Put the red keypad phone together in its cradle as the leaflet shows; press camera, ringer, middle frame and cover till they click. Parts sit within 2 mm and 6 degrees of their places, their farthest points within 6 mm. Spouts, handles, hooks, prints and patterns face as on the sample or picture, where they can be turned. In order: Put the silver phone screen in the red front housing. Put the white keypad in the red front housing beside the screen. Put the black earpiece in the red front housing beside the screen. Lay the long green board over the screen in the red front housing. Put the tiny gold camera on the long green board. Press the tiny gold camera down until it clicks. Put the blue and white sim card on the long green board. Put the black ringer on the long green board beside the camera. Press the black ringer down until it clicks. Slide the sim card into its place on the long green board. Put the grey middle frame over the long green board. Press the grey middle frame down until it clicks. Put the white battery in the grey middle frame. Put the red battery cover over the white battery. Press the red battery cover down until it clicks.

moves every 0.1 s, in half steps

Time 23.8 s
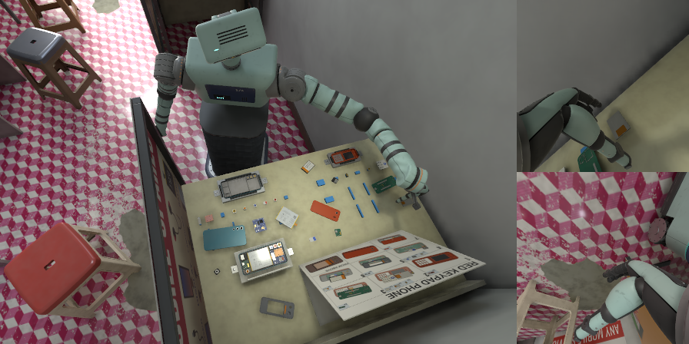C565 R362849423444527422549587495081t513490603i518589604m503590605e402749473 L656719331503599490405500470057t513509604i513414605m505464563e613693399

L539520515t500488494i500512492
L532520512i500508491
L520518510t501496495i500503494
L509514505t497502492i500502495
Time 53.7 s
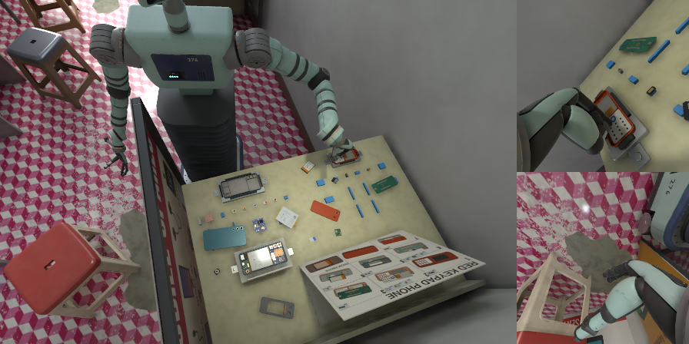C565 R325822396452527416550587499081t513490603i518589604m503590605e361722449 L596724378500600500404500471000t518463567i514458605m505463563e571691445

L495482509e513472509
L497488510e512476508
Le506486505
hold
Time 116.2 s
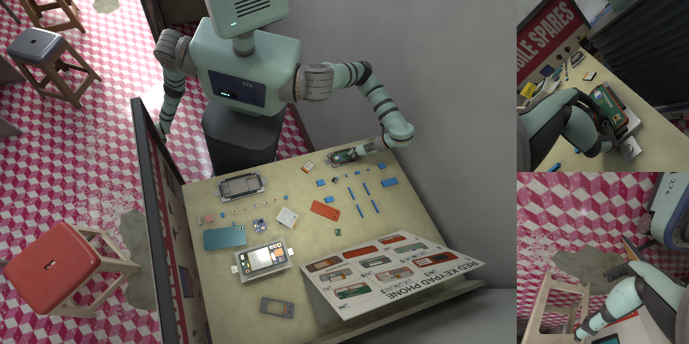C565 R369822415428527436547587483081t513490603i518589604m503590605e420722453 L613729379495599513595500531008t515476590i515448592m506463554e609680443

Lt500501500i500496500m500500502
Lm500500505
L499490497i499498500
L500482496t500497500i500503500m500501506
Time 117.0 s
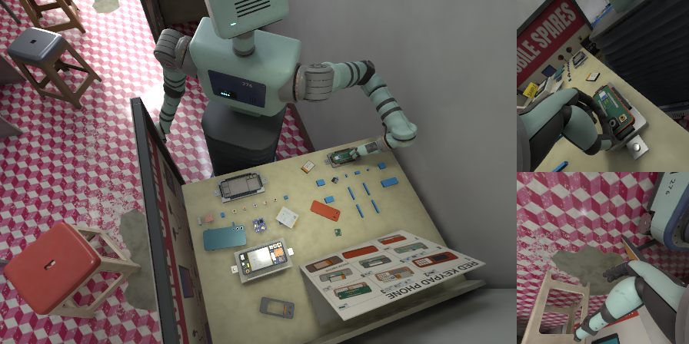C565 R369822415428527436547587483081t513490603i518589604m503590605e420722453 L613727377495599513595500531004t515473591i515449592m506464562e611678442

Li500505500
Lt500498500i500505500
Lt500497500i500505499
Lt500496500
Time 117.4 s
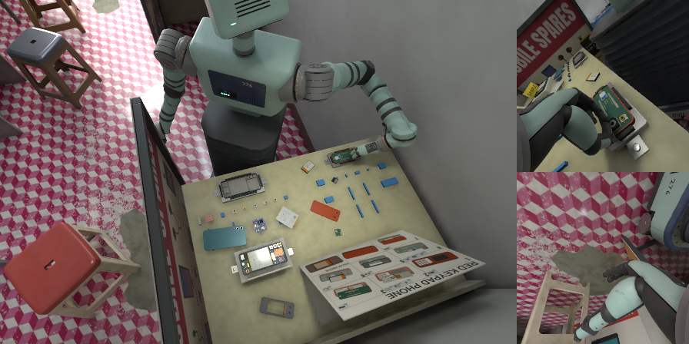C565 R369822415428527436547587483081t513490603i518589604m503590605e420722453 L613727377495599513595500531000t515470591i516456592m506464562e611678442

L498500504t499496500
L496504507t500496500
L496504507t500495500
L497502505t500499499
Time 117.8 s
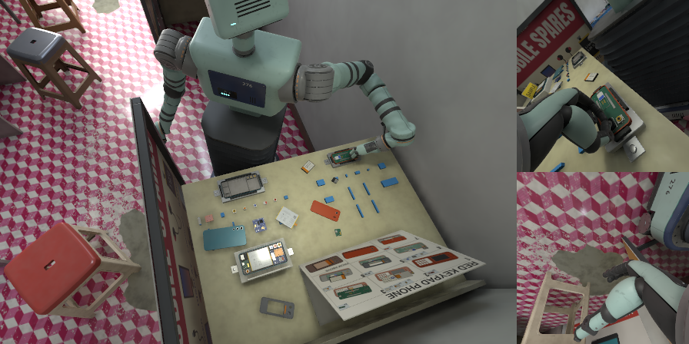C565 R369822415428527436547587483081t513490603i518589604m503590605e420722453 L613728379495599513595500531000t515467591i516457592m506464562e610679443

L497504501t500498498i500503498m500500498
L498508499i501503498
L498510499m500500497
L500510500
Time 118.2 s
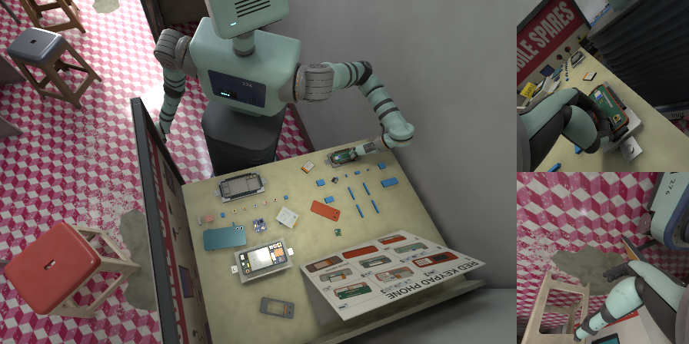C565 R369822415428527436547587483081t513490603i518589604m503590605e420722453 L613730379495599513595500531000t515467590i516458591m506464560e609680443

L500512500t501493497i501507496m500500498e495514497
L500516500t502487494i502512493m500500498e493518496
L500520500t503483491i503515490m500500497e493518496
L500522500
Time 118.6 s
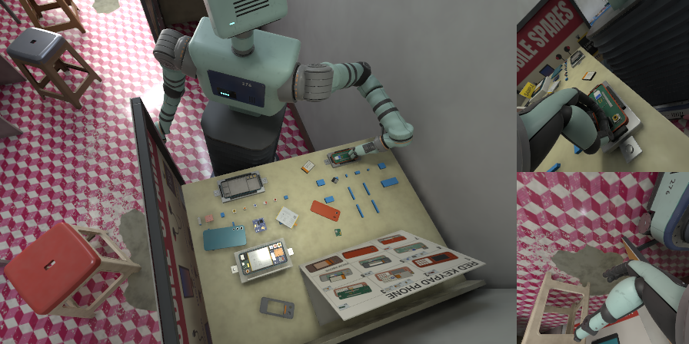C565 R369822415428527436547587483081t513490603i518589604m503590605e420722453 L613730379496599512595500531000t514467589i517459589m506464557e609681443

Lm500500497
hold
hold
L500512500m500499498
L501502498
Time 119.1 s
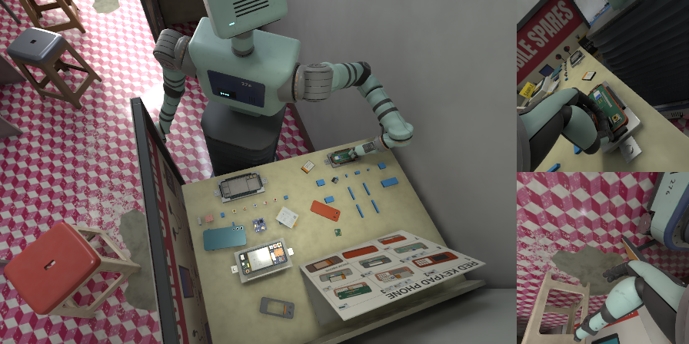C565 R369822415428527436547587483081t513490603i518589604m503590605e420723454 L613730379496599513595500530000t514467589i517459590m506463554e609681443

L500488496
L502474492
L502474492t503484489
L501484494t503483489i503515488
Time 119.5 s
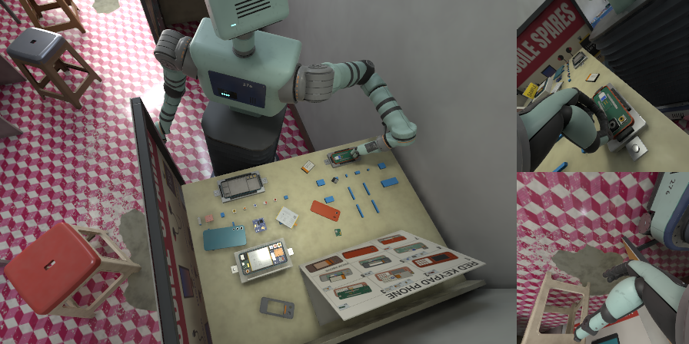C565 R369822415428527436547587483081t513490603i518589604m503590605e420723454 L613726378496599513595500531000t514466590i516459591m506463553e611678442

L500490496
hold
Li503515488
Lt503485490i503514489m500499499
Lt502488492i502511492m500499498
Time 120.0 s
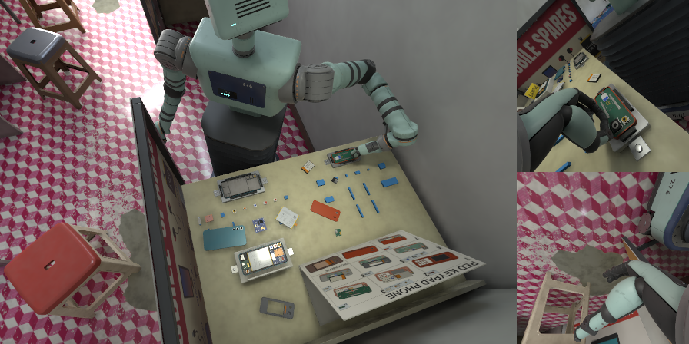C565 R369822415428527436547587483081t513490603i518589604m503590605e420723454 L613725377495599513595500531000t514465590i516458591m506462553e611677442

L496498498500506500500t501494495i501505495m500500501
L494498499500512500500t501504498i500494499m500501505
L489498499500520500500t500512500i499486501m500501507
L487498498501528498500t500512501i499486502
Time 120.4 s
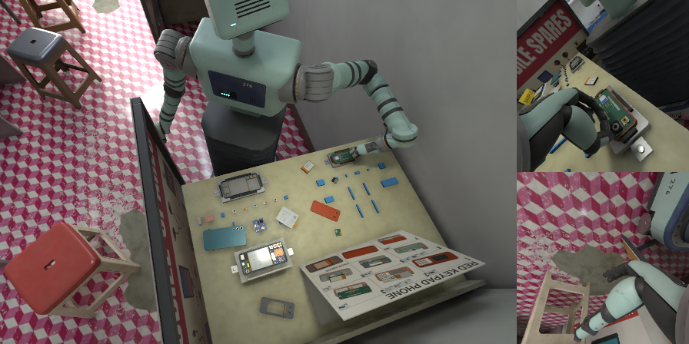C565 R369822415428527436547587483081t513490603i518589604m503590605e420723454 L612725377497599513598501522000t515469589i517453590m506463556e612677441

L486498497501532498500i498490501m499500505e514498480
L483496498500534500500t500503501i499497500m499500504
L483496498500534500500
L483498498500534500500m500500502
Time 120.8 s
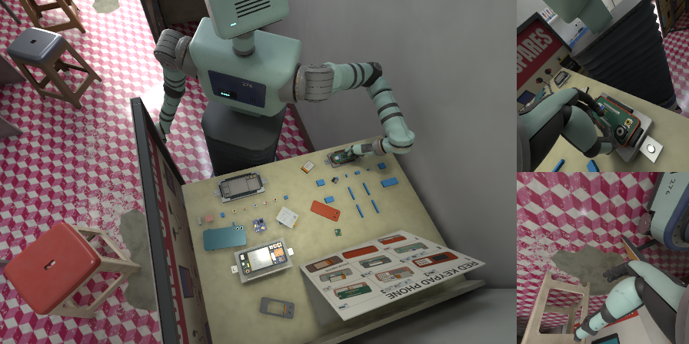C565 R369822415428527436547587483081t513490603i518589604m503590605e420722453 L610725377500599513600500500011t514477590i515444592m505463561e616675437

L483498498500536500500
L483496498500536500500
L483496498500534500500t500499500i499501500
L483496498500534500500
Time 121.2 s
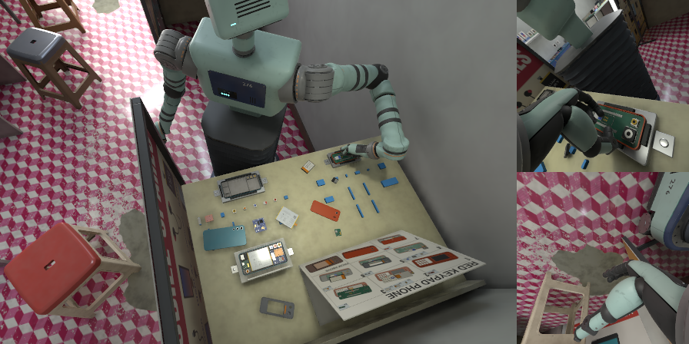C565 R369822415428527436547587483081t513490603i518589604m503590605e420722453 L606725377504599513595500470011t514477591i515444592m505463562e619673432

L483496498500536500500i500501500e511498477
L482498500500536500500
L483498498500534500500
L485496499502534501500
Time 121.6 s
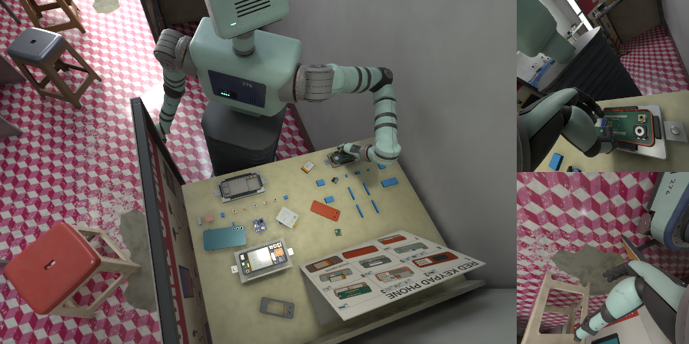C565 R369822415428527436547587483081t513490603i518589604m503590605e420722453 L602725377508599511583500445010t514476591i515445592m505463562e622672427

L483496498500536500500
L483498498500534500500
L484498501500534500500
L484496501500534500500e513482473
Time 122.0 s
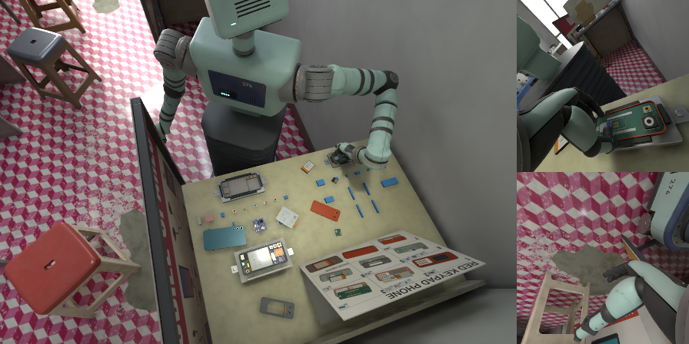C565 R369822415428527436547587483081t513490603i518589604m503590605e420722453 L599725376510599509566500424010t514476591i515445592m505463562e624670421

L483496498500536500500
L483496498500534500500
L485496499500532500500
L487498500500530500500e510484471
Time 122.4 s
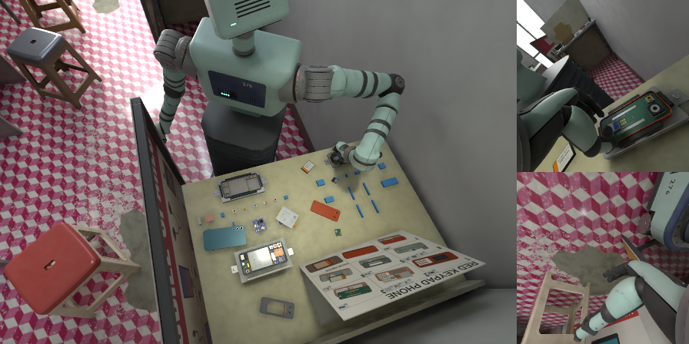C565 R369822415428527436547587484081t513490603i518589604m503590605e420722453 L595725376513599506543500410010t514476591i515445592m505463562e627667414

L488498501500524500500e509482473
L491496500500518500500
L496496500500510500500
L497498501500506500500
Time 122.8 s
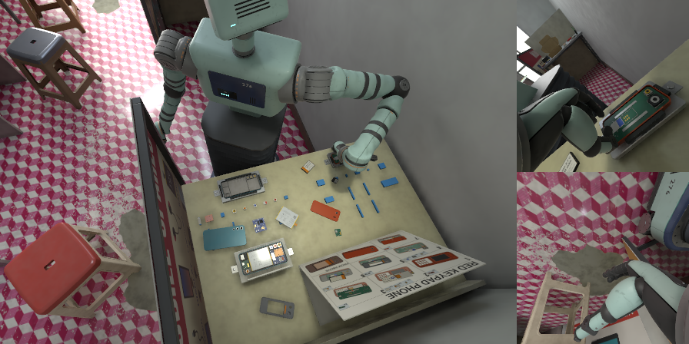C565 R369822415428527436547587484081t513490603i518589604m503590605e420723454 L594725376514599504530500405010t514476591i515445592m505463562e628665410

L497498501
hold
hold
L504506502
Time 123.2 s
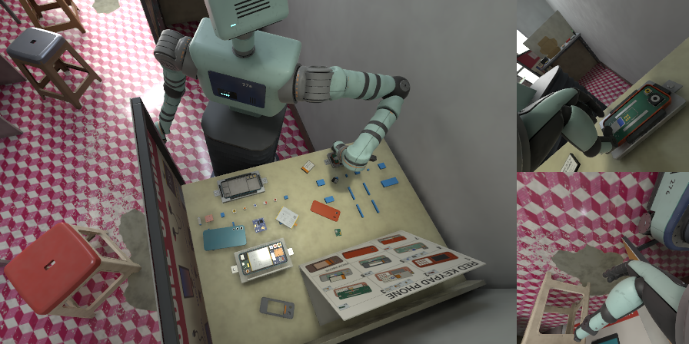C565 R369822415428527436547587483081t513490603i518589604m503590605e420723454 L593725376514599504529500404010t514476591i515445592m505463562e628665409

L509514504500498500500
L509518504
L505518503
L502514501
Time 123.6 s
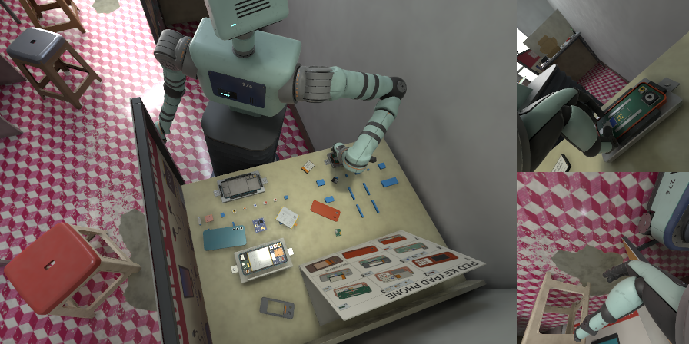C565 R369822415428527436547587483081t513490603i518589604m503590605e420723454 L595729377513599504529500404010t514476591i515445592m505463562e627668412

L500508500
hold
hold
Lt500498500i499502501
Lt500496500i500504501
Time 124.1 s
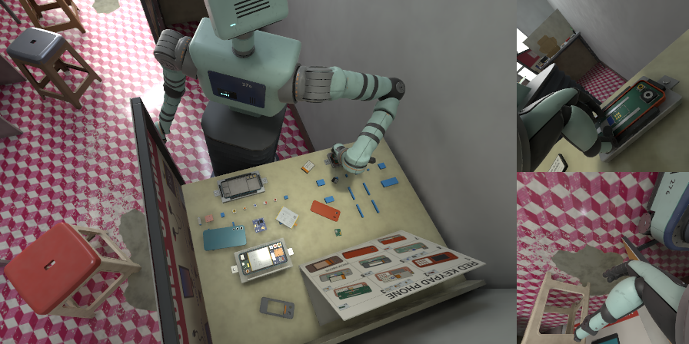C565 R369822415428527436547587483081t513490603i518589604m503590605e420723454 L595730377513599504529500404009t514476591i515446591m505463562e627669412

Li500504501
Lt500497500i500504501
Lt500498500i500505500
Lt500502499i500501499
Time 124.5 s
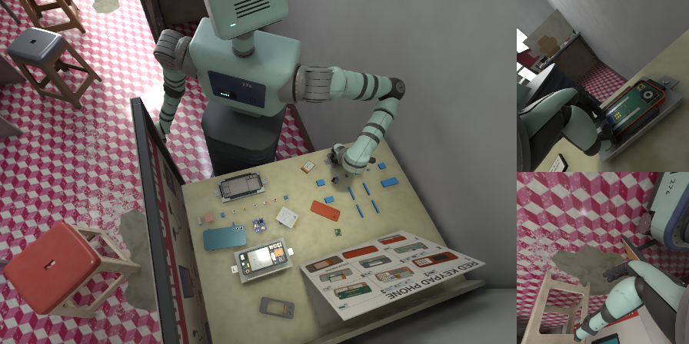C565 R369822415428527436547587483081t513490603i518589604m503590605e420723454 L595730377513599504529500404004t514473591i515450592m505463562e627669412

Lt501499498i501503498m500500498
Lt501498498m500500497
Lt500496499
Li500503499m500500497
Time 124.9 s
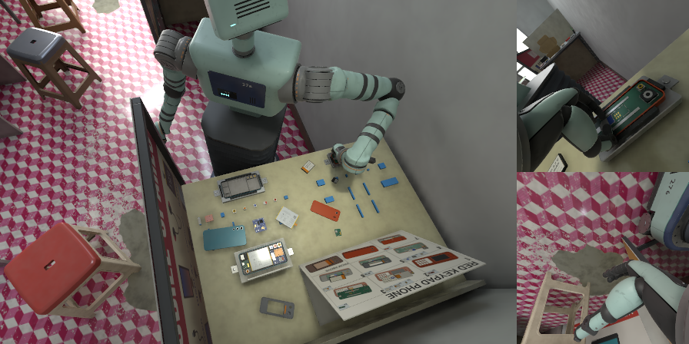C565 R369822415428527436547587483081t513490603i518589604m503590605e420723454 L595730377513599504530500404004t515474590i516451591m505463560e627669412

hold
Li500504499m500500497
hold
L500498500
L500494500m500500498
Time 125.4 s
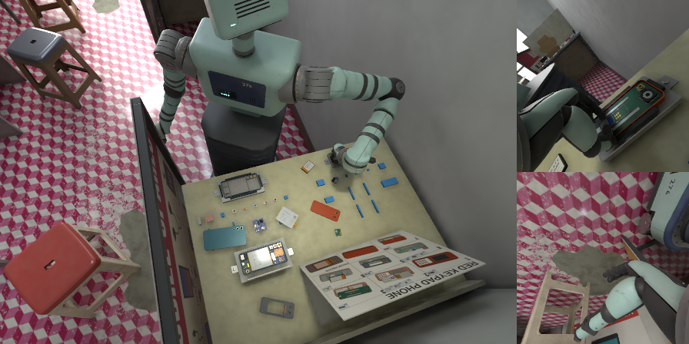C565 R369822415428527436547587483081t513490603i518589604m503590605e420723454 L595730377513599504529500404004t514474590i515451592m505463557e627669412

L502488501
L507484504
L515484505
L522488506
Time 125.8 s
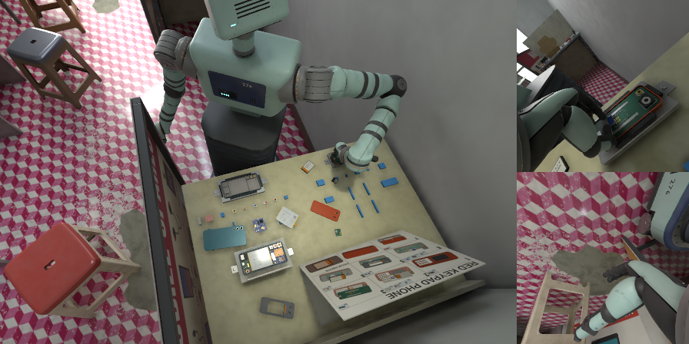C565 R369822415428527436547587483081t513490603i518589604m503590605e420723454 L597728377513599504529500404004t514474591i515451592m505463555e627666413

L523494507
L517498506
L510498503
hold
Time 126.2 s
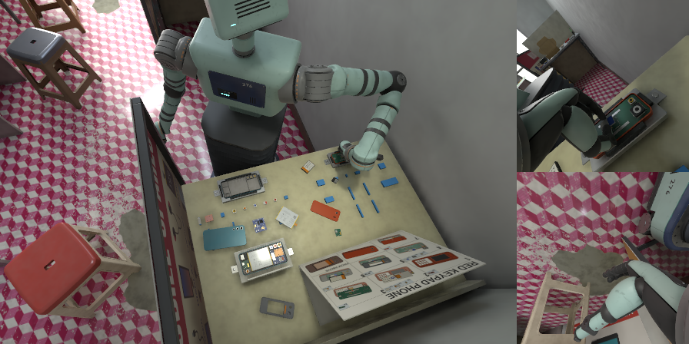C565 R369822415428527436547587483081t513490603i518589604m503590605e420723454 L601727378513599504529500404004t514474591i515451592m505463555e627665416

hold
hold
L500500500500498500500
L500502500500494500500
L497506501500494500500
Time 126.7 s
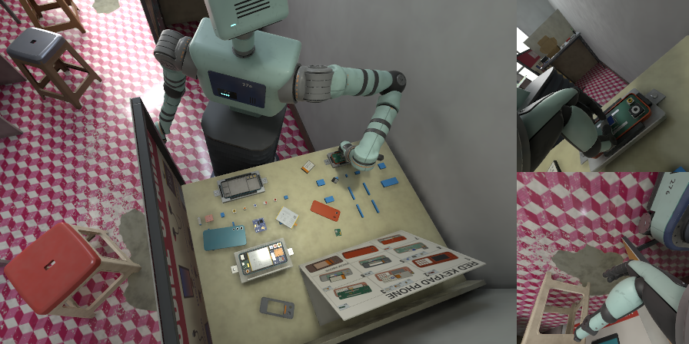C565 R369822415428527436547587483081t513490603i518589604m503590605e420723454 L601728378513599504531500405004t514474591i515451592m505463555e627665416

L497508501500496500500
L498506499e496516505
L498504499e496514503
hold
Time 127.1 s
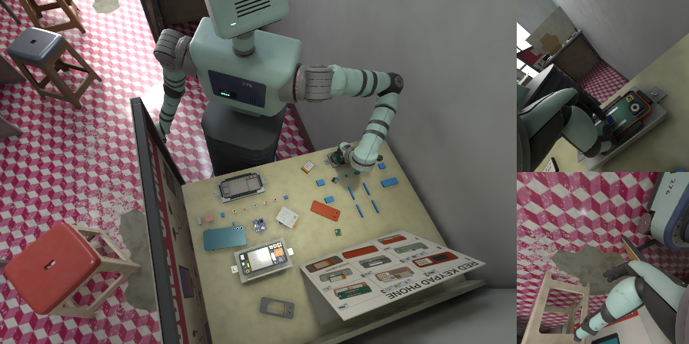C565 R369822415428527436547587483081t513490603i518589604m503590605e420722453 L601730378513599505533500406004t514474591i515451592m505463555e626668417

hold
L500498500
hold
Lt501497499i501503499
Lt500499500i500501500
Lt500501500i500499500
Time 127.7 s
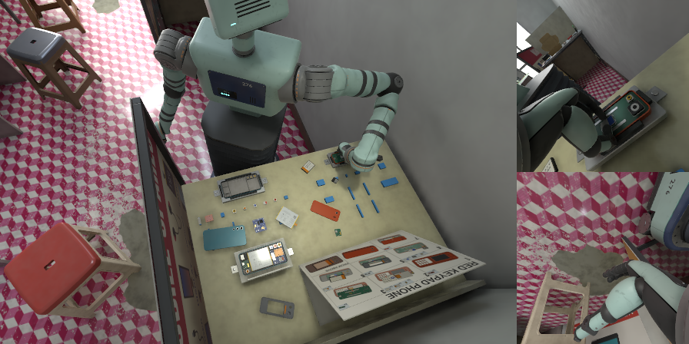C565 R369822415428527436547587483081t513490603i518589604m503590605e420722453 L601730378513599505533500406004t514474591i515451592m505463555e626668417

Lt500502500i500498500
Lt500503500i500497500
Lt500503500i500497500
Lt499503500i499497500
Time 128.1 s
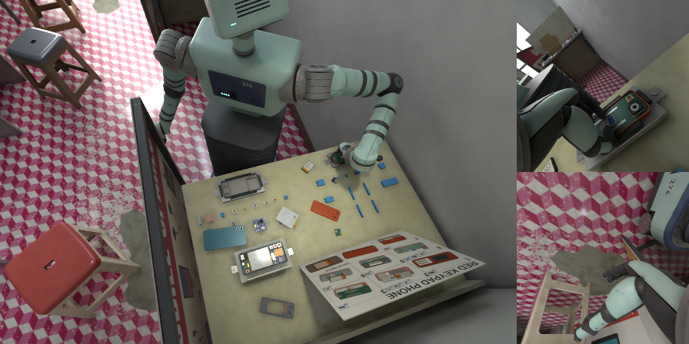C565 R369822415428527436547587483081t513490603i518589604m503590605e420722453 L601730378513599505533500406008t514476590i515449592m505463555e626668417

Li499497500
Lt500501500
hold
L500496500
L496486500i500501500
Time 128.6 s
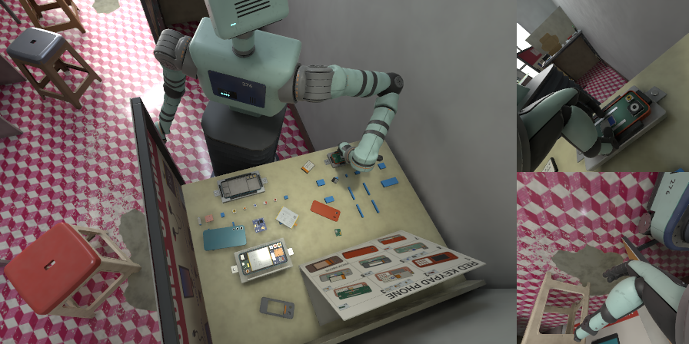C565 R369822415428527436547587483081t513490603i518589604m503590605e420722453 L601730378513599505533500406011t514478590i515446592m505463555e626668417

L494478499t500499500i500499500m500500503
L492478498t500498500m500500505
L492482498m500500505
L495490497m500500504
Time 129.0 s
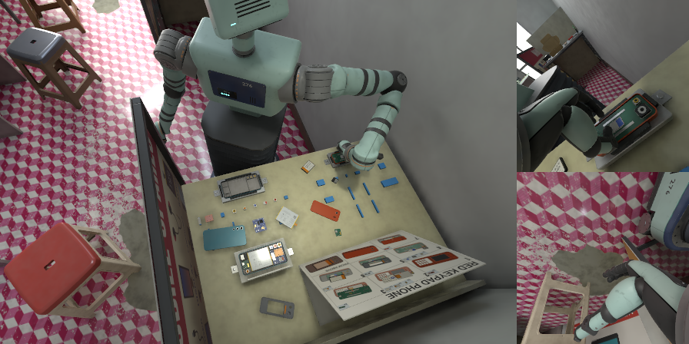C565 R369822415428527436547587483081t513490603i518589604m503590605e420722453 L600726378513599504533500406010t514477590i515445592m505463560e627664416

Lm500500503
hold
hold
L498482499t499506500i499494500
L496466494500496500500t499511501i499489500
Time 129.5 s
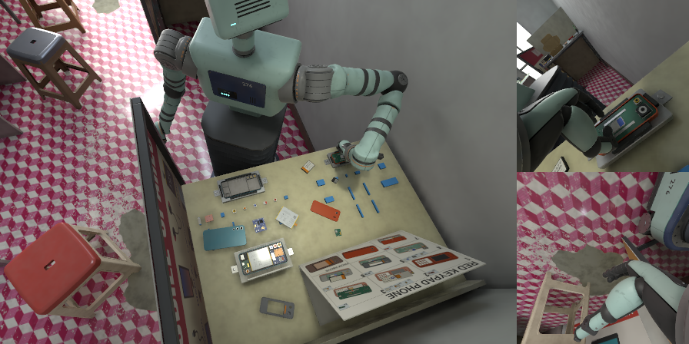C565 R369822415428527436547587483081t513490603i518589604m503590605e420722453 L599724378513599504533500406011t514477590i514444592m505463562e627663415

L485460472500484500500t499513502i498485501
L474462447499472502500t499509501
L468472433499466502500t499507501
L465480430499464502500e505504440
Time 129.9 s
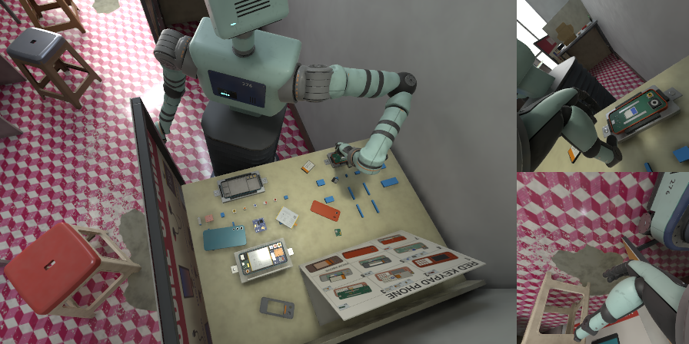C565 R369822415428527436547587483081t513490603i518589604m503590605e420722453 L595717368512599506550500413031t513490592i513429593m505463562e630658405

L464486431499462502500e502510445
L466490432499462502500e497508447
L466490432499462502500e498504450
L464488431499462502500e496508454
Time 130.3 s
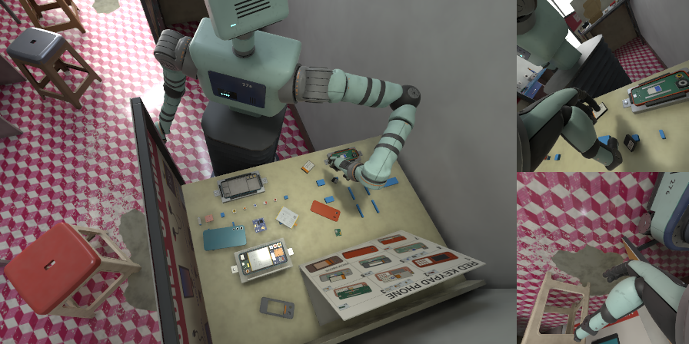C565 R369822415428527436547587484081t513490603i518589604m503590605e420722454 L587715353509599510572500431034t512492592i512429593m505463562e630659393

L464490431499462502500
L464490431497462501500
L466490432497462501500
L466490432497462501500
